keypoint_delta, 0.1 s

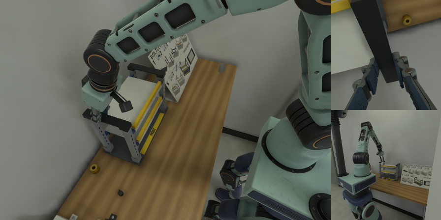R -223 473 356, -35 93 14, -37 0 -93, 29. Base. Camera 1564, -2 79 62, 100 3 0

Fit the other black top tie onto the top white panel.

R500506500489500473511500527 B500500500
